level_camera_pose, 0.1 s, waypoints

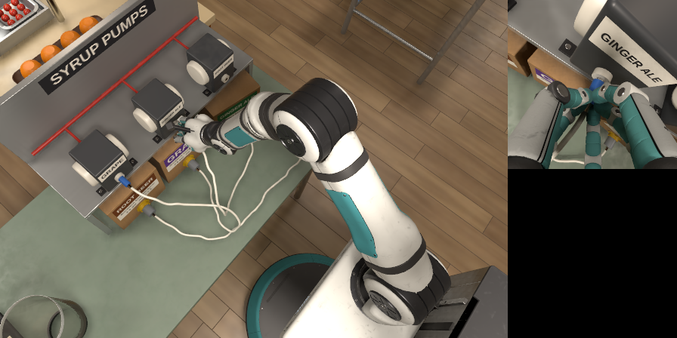R -158 1044 541, -53 73 43, 78 21 59, 7, tips 0 -11 144, 11 -4 144, 5 9 144, -7 12 146, -13 -6 146. Base. Camera 1321, 4 93 38, 100 -4 0
R460761385447573543578521559007t500500500i500500500m500500500r500500500l500500500 B500500500

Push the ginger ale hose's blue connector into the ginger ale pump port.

R458760388446572544578521559000t500501500i497501498m499498498r503493497l506504497
